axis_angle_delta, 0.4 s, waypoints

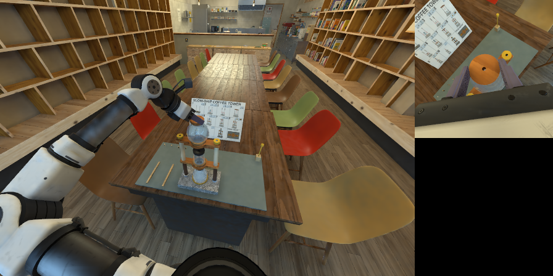R 730 148 1166, 52 -46 -72, -66 -75 0, 55. Base. Head 10 40. Camera 254 15 1474, 76 14 -64, 18 -98 0

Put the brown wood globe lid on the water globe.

position: 0.0 0.0 -0.1; gripper: 6.7
base: 0.0 0.0 0.0
head: -0.2 0.0
